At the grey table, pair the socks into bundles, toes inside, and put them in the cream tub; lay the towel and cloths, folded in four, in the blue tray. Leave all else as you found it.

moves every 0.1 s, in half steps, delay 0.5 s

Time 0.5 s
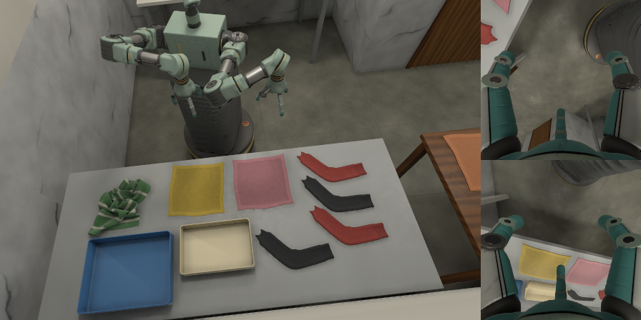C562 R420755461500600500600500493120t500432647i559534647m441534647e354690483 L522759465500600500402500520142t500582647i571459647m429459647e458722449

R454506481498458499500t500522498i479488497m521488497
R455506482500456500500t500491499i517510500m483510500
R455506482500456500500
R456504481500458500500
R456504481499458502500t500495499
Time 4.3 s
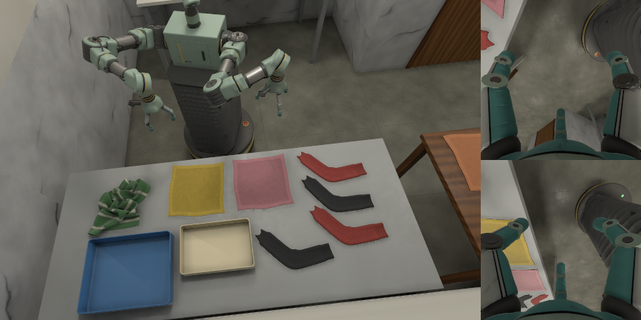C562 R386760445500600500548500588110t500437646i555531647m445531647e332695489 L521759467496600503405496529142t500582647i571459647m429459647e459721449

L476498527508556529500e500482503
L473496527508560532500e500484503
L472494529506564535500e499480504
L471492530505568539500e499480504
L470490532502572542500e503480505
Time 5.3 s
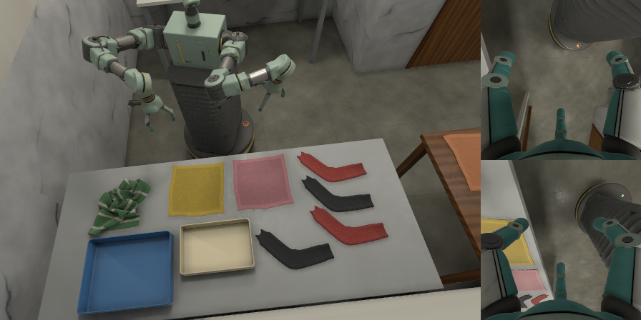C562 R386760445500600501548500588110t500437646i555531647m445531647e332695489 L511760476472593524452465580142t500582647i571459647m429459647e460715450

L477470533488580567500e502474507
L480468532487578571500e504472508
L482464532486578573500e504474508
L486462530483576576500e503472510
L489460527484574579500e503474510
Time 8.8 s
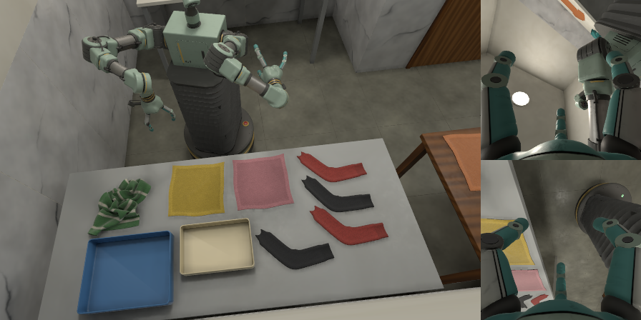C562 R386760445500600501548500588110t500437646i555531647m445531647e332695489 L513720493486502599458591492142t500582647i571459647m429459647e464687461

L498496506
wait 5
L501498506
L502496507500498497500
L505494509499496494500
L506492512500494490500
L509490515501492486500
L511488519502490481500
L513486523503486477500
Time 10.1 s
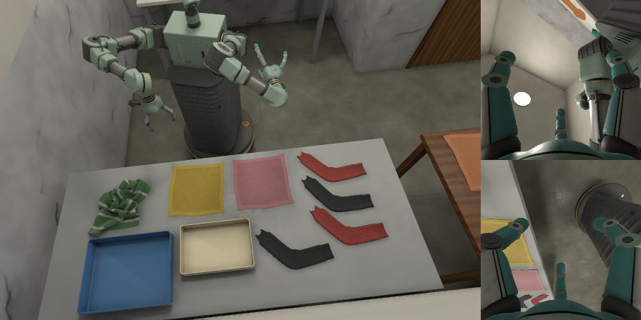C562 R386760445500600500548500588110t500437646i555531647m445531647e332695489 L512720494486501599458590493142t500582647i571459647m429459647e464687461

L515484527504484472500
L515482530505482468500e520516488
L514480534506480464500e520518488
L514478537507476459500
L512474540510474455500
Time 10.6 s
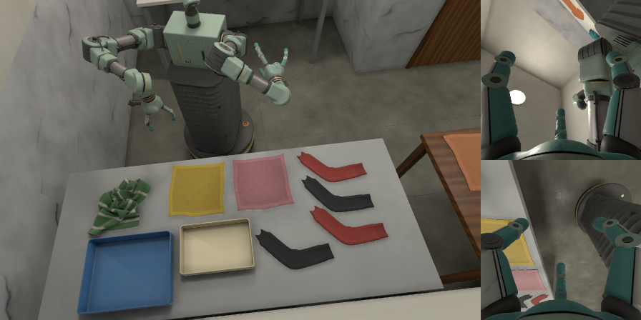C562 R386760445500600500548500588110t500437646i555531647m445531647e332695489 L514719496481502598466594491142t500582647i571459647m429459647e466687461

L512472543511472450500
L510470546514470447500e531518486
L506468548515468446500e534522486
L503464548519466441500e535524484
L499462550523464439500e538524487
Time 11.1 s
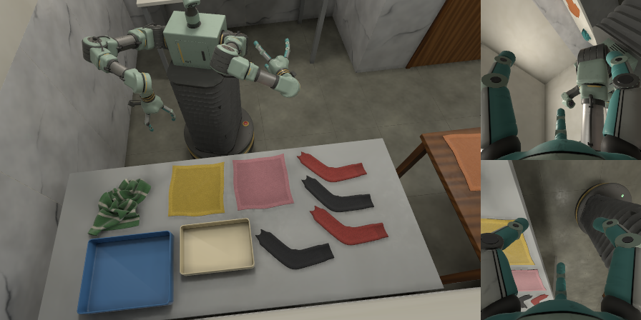C562 R386760445500600501548500588110t500437646i555531647m445531647e332695489 L517715501468505595490599492142t500582647i571459647m429459647e471689459

L495460552525462436500e540522488
L489460553528458433500e541522489
L483458550532456431500e543522491
L477456548536454429500e543524491
L470456548540452427500e543526491
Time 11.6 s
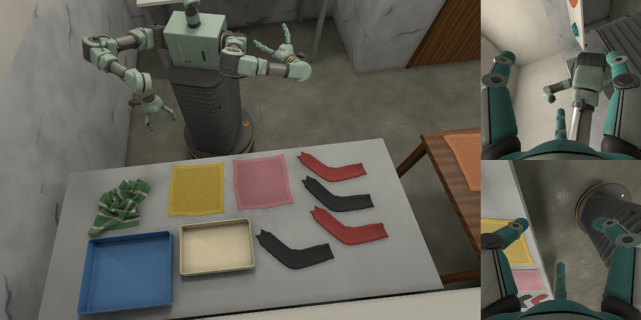C562 R386760445500600500548500588110t500437646i555531647m445531647e332695489 L518710509452510587527596504142t500582647i571459647m429459647e478691457

L462456544541450425500e543528491
L456458539545448424500e545528492
L450460534548446423500e543528494
L445462528552444421500e543530494
L439466523555442421500e541532494
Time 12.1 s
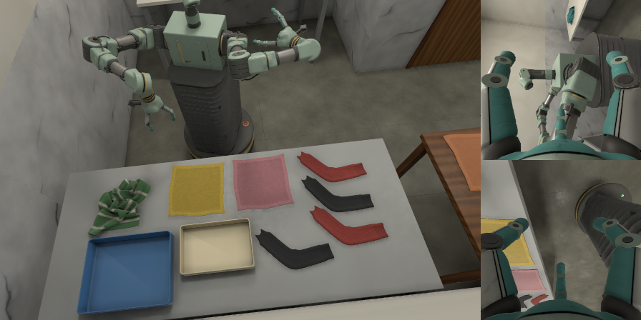C562 R386760445500600500548500588110t500437646i555531647m445531647e332695489 L515702518435521573562571534142t500582647i571459647m429459647e488695456

L432470515558440421500e544534496
L428474507559438422500e544536496
L426478500560436420500e545536498
L424484493563434420500e544536499
L422492486563432420500e544538499
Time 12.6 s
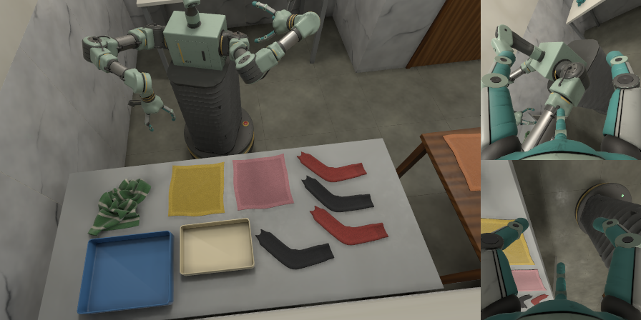C562 R386760445500600500548500588110t500437646i555531647m445531647e332695489 L506695524427538557566518573142t500582647i571459647m429459647e497699455

L421500481563430420500e543536501
L424508473565430418500e544538502
L426516467565428418500e543538504
L427524463565428418500e543542504
L433532459565428418500e543542506
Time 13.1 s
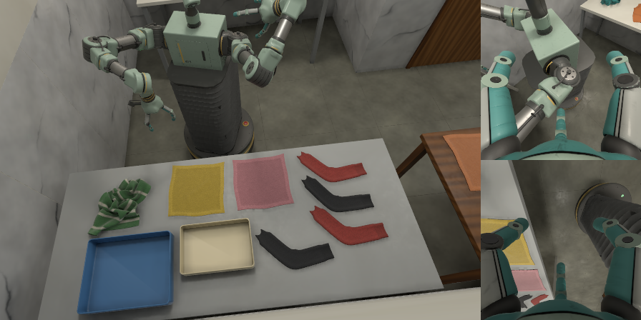C562 R386760445500600500548500588110t500437646i555531647m445531647e332695489 L493691524431557545522458588142t500582647i571459647m429459647e505705455

L438540456563428417500e545542508
L444548455563428417500e544542509
L449554455561430416500e543540511
L456560455559432416500e544542512
L459566455555432418500e537538511
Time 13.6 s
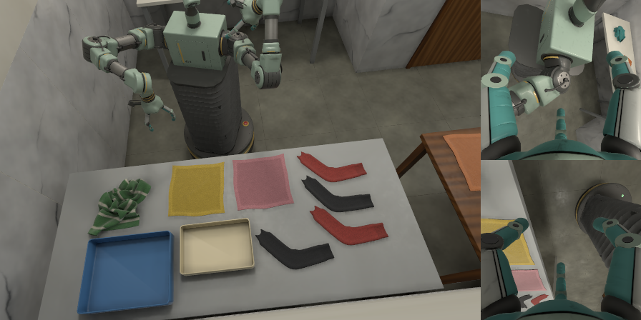C562 R386760445500600500548500588110t500437646i555531647m445531647e332695489 L479694518447572544453432555142t500582647i571459647m429459647e514711456

L449570442535426430500
L440572424510418442500
L435572405489412453500
L433564385484408459500
L436556368486404463500
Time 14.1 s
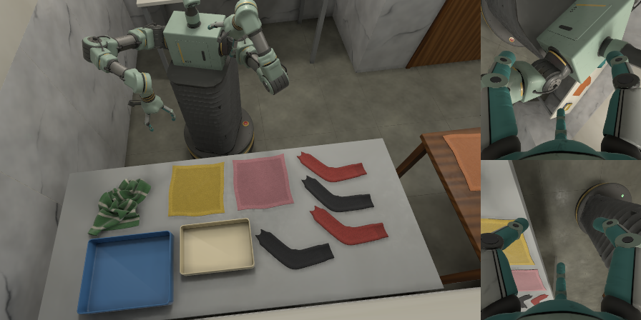C562 R386760445500600500548500588110t500437646i555531647m445531647e332695489 L469704509467576556407463496142t500582647i571459647m429459647e522719458

L444552351489402466500
L457552348493404467500e504478508
L469552356502408468500e502480507
L481554365506412469500e499482504
L494556373508416471500e499490502
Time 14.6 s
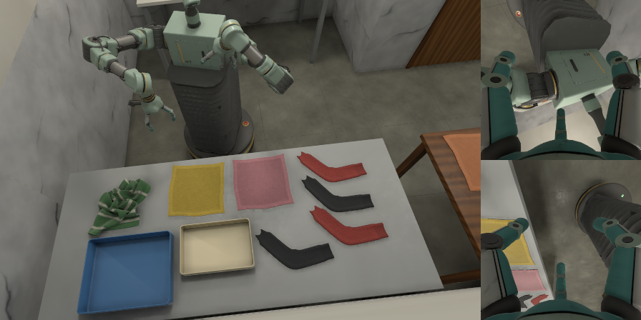C562 R386760445500600500548500588110t500437646i555531647m445531647e332695489 L457719491467584543418497443142t500582647i571459647m429459647e525718460

L506560377507418472500e499490502
L516562383505422474500e499492502
L526562390504426472500e500492503
L534560399501430473500e499492502
L542558408501436473500e497492500
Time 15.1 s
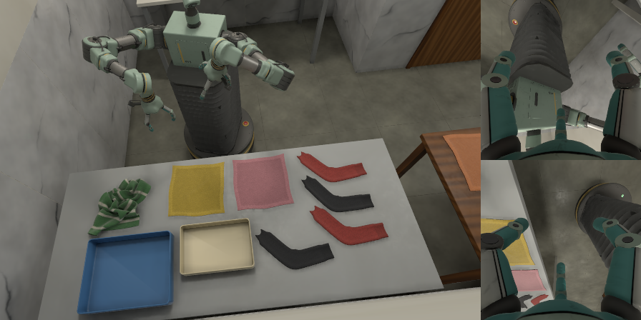C562 R386760445500600501548500588110t500437646i555531647m445531647e332695489 L450730462468592523468512406142t500582647i571459647m429459647e525715461

L547556415498440473500e497494500
L551552423497444475500e497494500
L553548433496450476500e497496500
L552540441496454479500e497496500
L551536448495458481500e497494500
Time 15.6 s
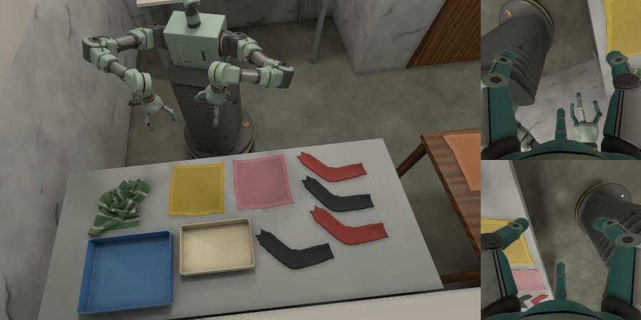C562 R386760445500600501548500588110t500437646i555531647m445531647e332695489 L454742440476596512521518404142t500582647i571459647m429459647e525713462

L548532456496464482500
L544526464495468483500
L539520470496474486500
L531516476496478489500
L524512483496484492500
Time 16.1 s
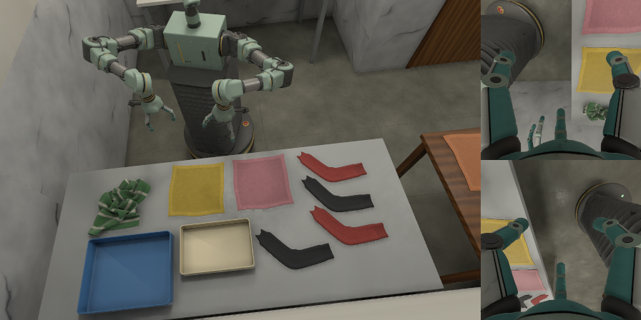C562 R386760445500600501548500588110t500437646i555531647m445531647e332695489 L465753425489599505556511418142t500582647i571459647m429459647e526712462

L516508490498490493500
L509502495498494496500
hold
hold
hold
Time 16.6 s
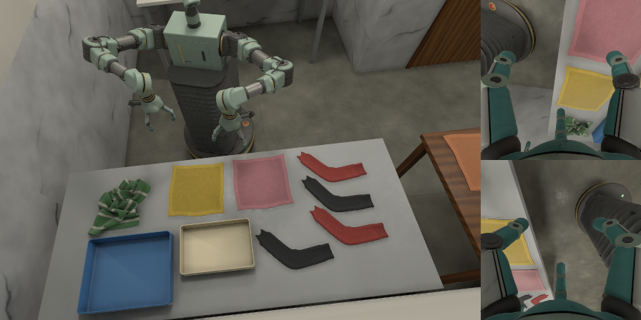C562 R386760445500600500548500588110t500437646i555531647m445531647e332695489 L473758417498600501572503431142t500582647i571459647m429459647e526712462

hold
hold
hold
L498496503
hold
hold
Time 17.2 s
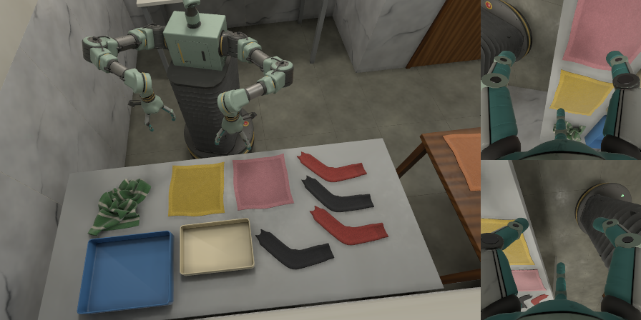C562 R386760445500600500548500588110t500437646i555531647m445531647e332695489 L475759416500600500574500433142t500582647i571459647m429459647e526712462

B501502501
B503507503
B506515505
B509523508
B513531511
B516538514
B518544516
B519550518
B521555520
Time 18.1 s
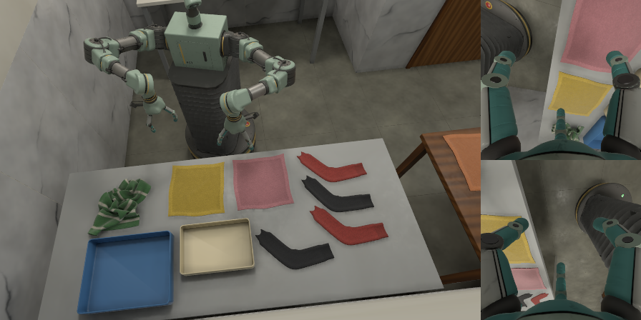C562 R392760441501600500547500588110t500437646i555531647m445531647e338695484 L481758414500600500575500434142t500582647i571459647m429459647e532712460

B523559522
B525562523
B526565524
B526566524
B526566524
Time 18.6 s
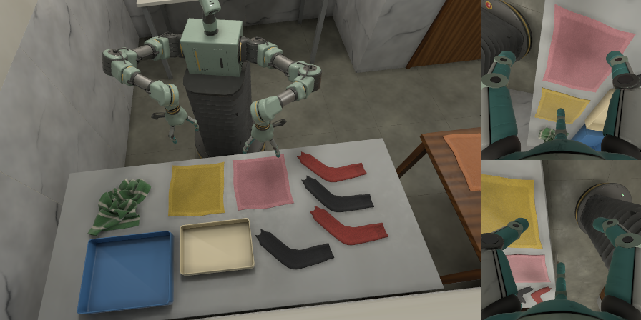C562 R422760424500600500542499591110t500437646i555531647m445531647e365695464 L512759402500600500579500439142t500582647i571459647m429459647e561712453

B525566524
R498496506498500499500 B525564523
B524561522
B523557521
B521553520
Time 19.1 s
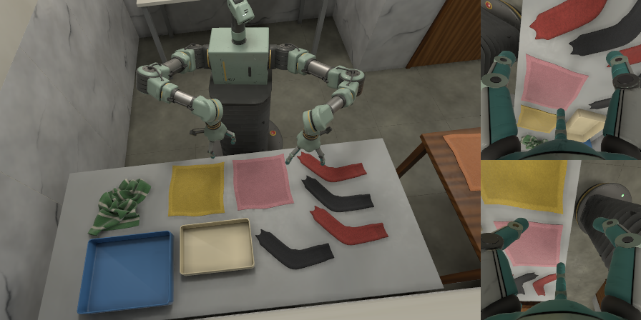C562 R466761404500600501533499594110t500437646i555531647m445531647e405695439 L558759390500600501584501446142t500582647i571459647m429459647e601712445

B519547517
B516541515
B513534513
B511527510
B508519507
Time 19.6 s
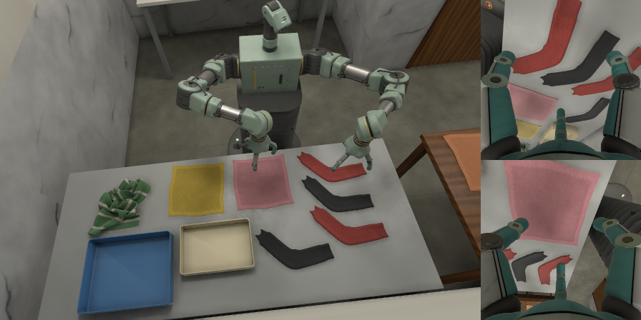C562 R508760390500600500525500597110t500437646i555531647m445531647e443695420 L601759383500600500588501453142t500582647i571459647m429459647e639712441

B505511504
hold
hold
hold
hold
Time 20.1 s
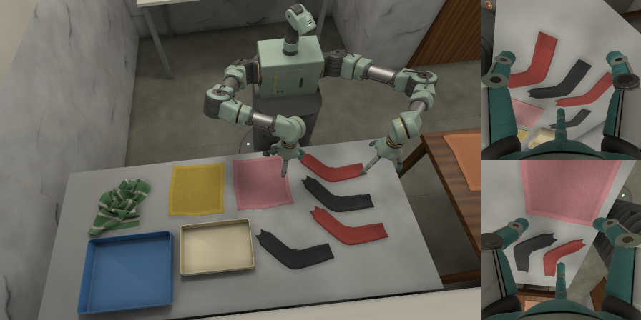C562 R531760384500600500521500598110t500437646i555531647m445531647e464695410 L624759381499600500590501457142t500582647i571459647m429459647e659712440

hold
hold
hold
hold
hold
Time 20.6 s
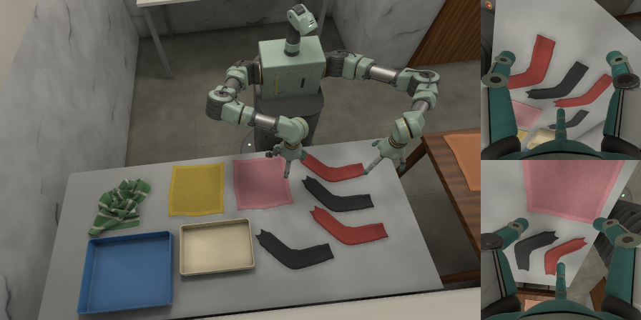C562 R531760383500600500521500598110t500437646i555531647m445531647e466695410 L624758381500600500590500457142t500582647i571459647m429459647e660712440

B505500500
B515500502
L500500497 B526500503
B530500503
B527500502
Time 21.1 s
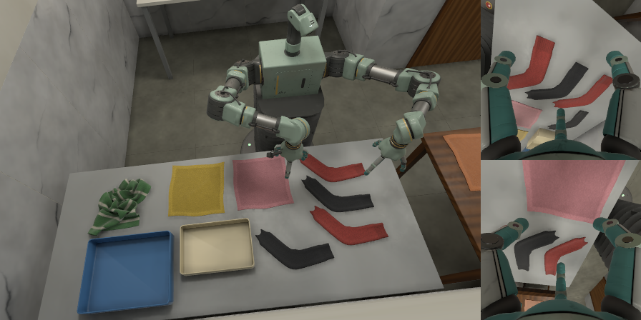C562 R532760383500600500521500598110t500437646i555531647m445531647e466695410 L625759381500600500591500458142t500582647i571459647m429459647e660712440

B516500501
hold
hold
hold
hold
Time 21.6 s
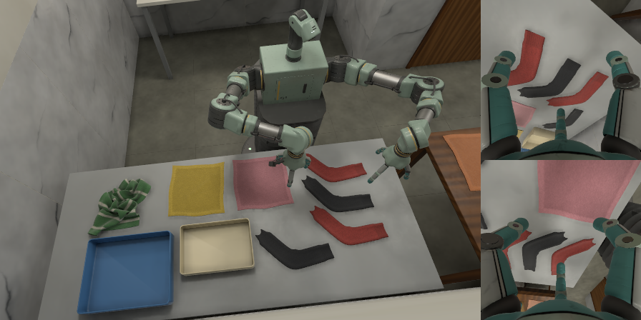C562 R534761370500600501520499598110t500437646i555531647m445531647e468695397 L627760368500600501591501458142t500582647i571459647m429459647e662712429

hold
hold
hold
hold
hold
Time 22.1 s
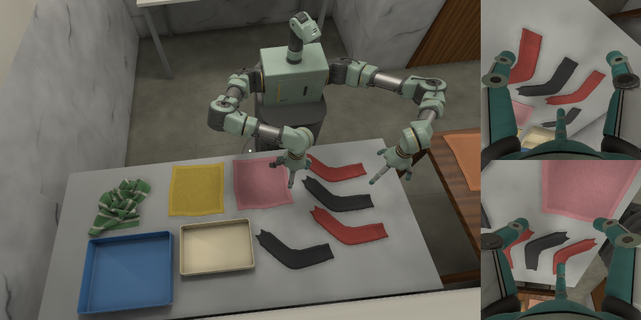C562 R534760371500600500520500598110t500437646i555531647m445531647e468695396 L627758370500600500591500458142t500582647i571459647m429459647e662712429

hold
hold
R498500499t500502500 L498500499t500499500i499501500m501500500
R505506497t500511500i493496499m507496499 L497506490498508499500t500491500i492505500m508505500
R512514492t500513500i491495499m509495499 L496514482498514499500t500488500i490506500m510506500
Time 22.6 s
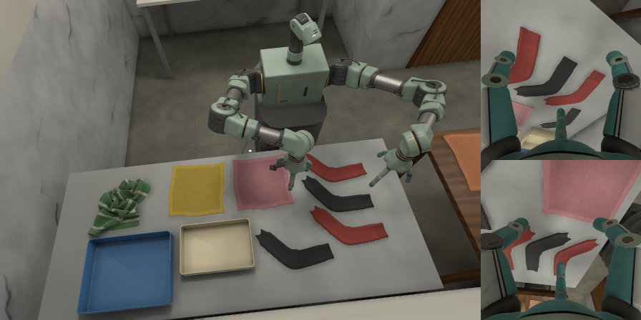C562 R534760370500600500520500598110t500437646i555531647m445531647e468695396 L627759369500600500591500458142t500582647i571459647m429459647e662712429

R518522486i490494500m510494500 L495522473497520498500t500489500i490505500m510506500
R521526481i489494500m511494500 L496526469497522498500t500492500i491505500m509505500
R522526479t500502500i489494500m511494500 L498528468497524498500t500494500i490505500m510506500
R523526480t500503500i490494500m510494500 L498526468497524498500t500495500i490506500m510506500
R522526482t500507500i490494500m510494500 L498526468497524498500t500495500i491506500m509505500
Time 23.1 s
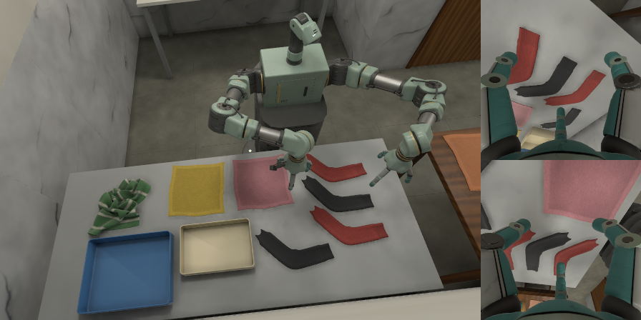C562 R535761369500600500520500598096t500446647i550529646m450529646e469696395 L627760367500600500590500456132t500574647i564463647m436463647e662712428

R524524483t500512500i490494500m510494500 L495526468497524498500t500493500i490506500m510506500
R522526482t500512500i491495500m509495500 L496526466497524498500t500492500i490506500m510506500
R522526482t500512500i496498500m504498500 L496526466497524498500t500492500i490506500m510506500
R522526482t500501500 L496526466497524498500t500492500i490506500m510506500
R522526482t500513496i483490493m517490493 L495526468497524498500t500492500i489506500m511506500
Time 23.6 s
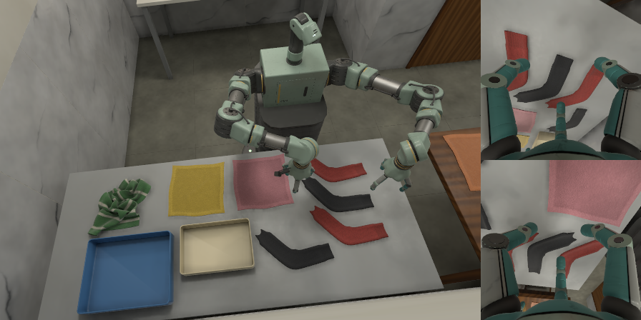C562 R539767365500600500520500598069t500453646i535520647m465520647e475699393 L627765361501600498582498442103t500563647i550471647m450471647e659715424

R522526482t500503500i498499500m502499500 L495526468497524498500t500491500i489506500m511506500
R522526482t500514496i485491494m515491494 L498526468497524498500t500489500i495503500m505503500
R522526482t500498502i507504503m493504503 L498528468497524498500t500488500i495503500m505503500
R522526482 L498526468497524498500t500488500
R522526482 L496526466497524498500t500495498i491505497m509505497
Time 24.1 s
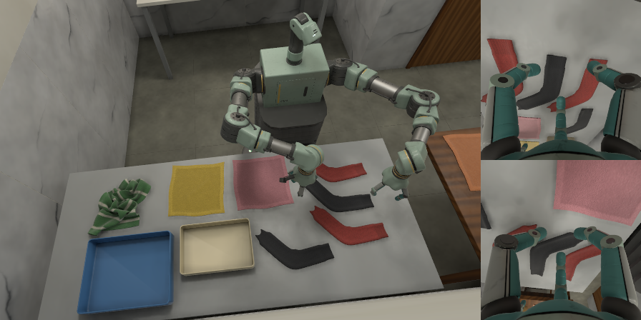C562 R544772361500600500520500598045t500467646i525515646m475515646e480703390 L626771354502600496571496430073t500551647i536480647m464480647e655717420

R522526482 L495526468497524498500t500480493i474515487m526515487
R522526482 L496528466497524498500t500495499i495503499m505503499
R521524481 L498526468497524498500t500485496i488507494m512507494
R522526482 L498526468497524498500t500507503i515491506m485491506
R522526482 L496526469497524498500
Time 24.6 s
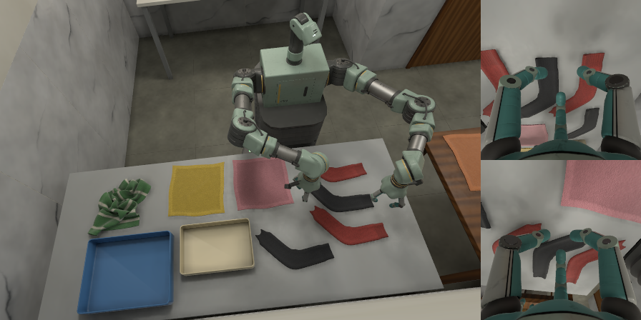C562 R549778357500600500520500598041t500471646i524514646m476514646e486708389 L626777347503600494559494419048t500535647i527485647m473485647e651720416

R522526482 L496526466497524498500t500509503m486492505
R522526482 L495526468497524498500
R522526482 L498526468497524498500
R522524482 L495526468497524498500
R522526482 L498526468497524498500
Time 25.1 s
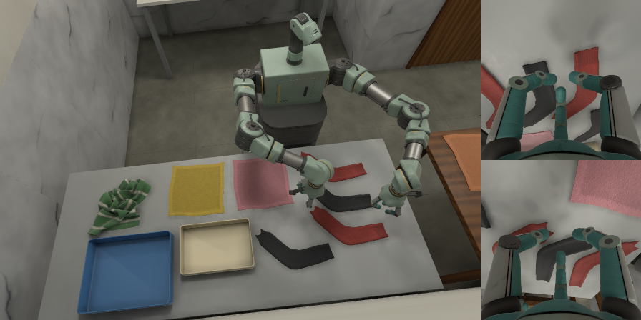C562 R554783353500600500520500598044t500470647i526515646m474515646e493712387 L626783339503600492544491411035t500528645i521488645m479488645e647724411

R522526482 L495528468497524498500
R522526482 L498526468495524496500
R522526482 L496526469497524498500
R522524482 L496526469497524498500
R521524483 L495524471497524498500
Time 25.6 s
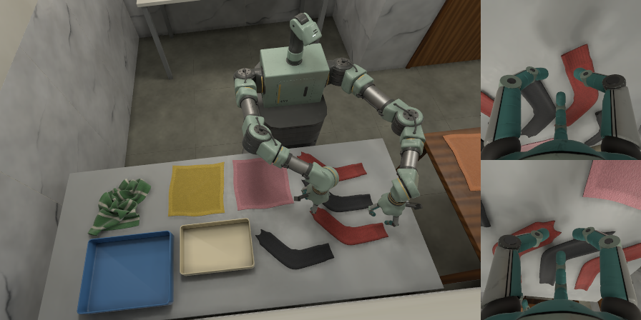C562 R558789349500600500520500598044t500470647i526515646m474515646e500717387 L626789332503599490529490405047t500532646i527484646m472484646e641728407

L496516479
R507508495 L497508490
hold
hold
hold
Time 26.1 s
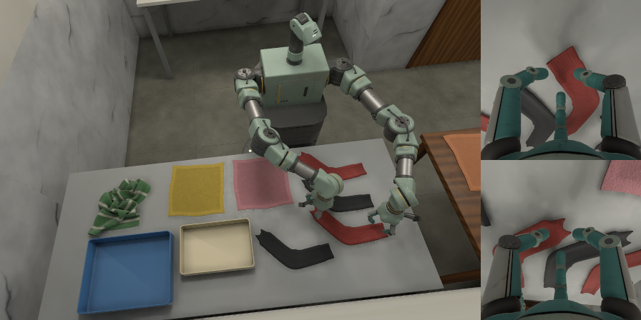C562 R563794345500600500520500598044t500470647i526515646m474515646e508723387 L625794325503599488513487402047t500532646i527484646m472484646e634732403

hold
hold
hold
R495498503
hold
hold
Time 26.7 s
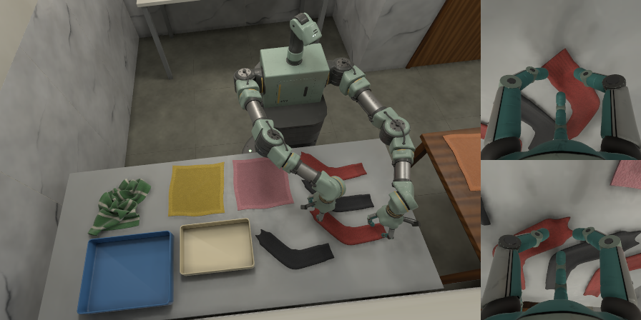C562 R564796344500600500520500598044t500470647i526515646m474515646e510725388 L625796324503599487509487401047t500532646i527484646m472484646e632733402

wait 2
R496510505 L499510502
R496524505 L497522500
R496534505 L497530500
R496534505 L497528500
R499528504 L499524502
R498520506 L498518503
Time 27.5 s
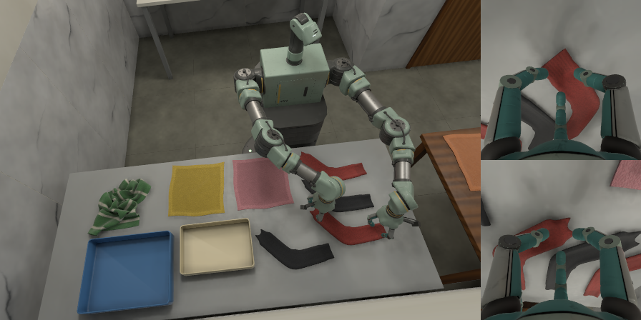C562 R564796344500600500520500598044t500470647i526515646m474515646e509725388 L626796324503599487509487401047t500532646i527484646m472484646e632733402

R499514504 L496512505
R498508503 L496508505
hold
hold
hold
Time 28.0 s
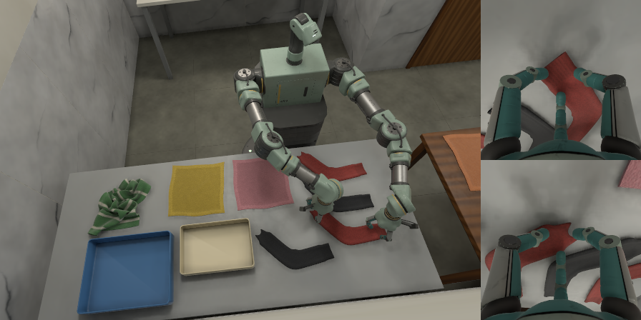C562 R564803344500600500520500598044t500470647i526515646m474515646e509729387 L626802323503599487509487401047t500532646i527484646m472484646e630737401

R498502503 L498502506
R498504503 L498504506
Li501500500
L499504504
Lm499499501
Li501499501
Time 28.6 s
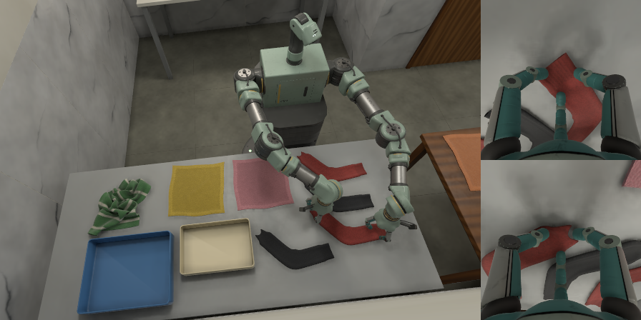C562 R564804344500600500520500598044t500470647i526515646m474515646e510730387 L625803323503599487509487401047t500532646i527484646m473484646e629738401

hold
hold
Rt500505500i496498500m504498500 L499504504t500496500i496502500m503501501
hold
Ri496498500 Lt500496500i496502500m503502500
